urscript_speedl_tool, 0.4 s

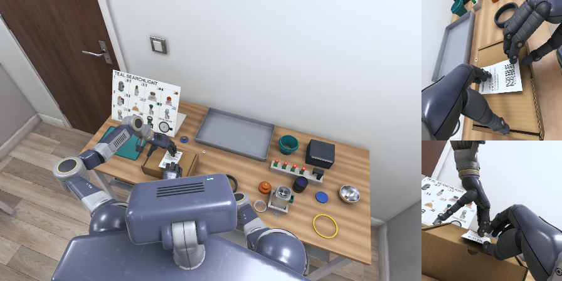R -175 1018 608, -9 53 85, 22 -82 53, 16, tips 15 31 124, 21 62 125, 4 62 125, -13 63 122, -27 65 109. L -220 1026 693, -13 99 -1, -98 -13 -13, 96, tips 15 12 123, 21 -105 125, 4 -107 126, -13 -107 122, -28 -104 102. Base. Camera 1123, 1 80 60, 100 -1 0

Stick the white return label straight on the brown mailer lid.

speedl(in_tool([0.005, -0.013, -0.016, 0.00, 0.00, 0.00]), a=5) # right
rq_move(213) # right
set_thumb([0.000, 0.000, 0.000]) # right
set_index([0.000, 0.000, 0.000]) # right
set_middle([0.000, 0.000, 0.000]) # right
set_ring([0.000, 0.000, 0.000]) # right
set_little([0.000, 0.000, 0.000]) # right
speedl(in_tool([0.000, 0.000, 0.000, 0.00, 0.00, 0.00]), a=5) # left
rq_move(0) # left
set_thumb([0.000, 0.000, 0.000]) # left
set_index([0.000, 0.000, 0.000]) # left
set_middle([0.000, 0.000, 0.000]) # left
set_ring([0.000, 0.000, 0.000]) # left
set_little([0.000, 0.000, 0.000]) # left
set_base([0.000, 0.000, 0.000])
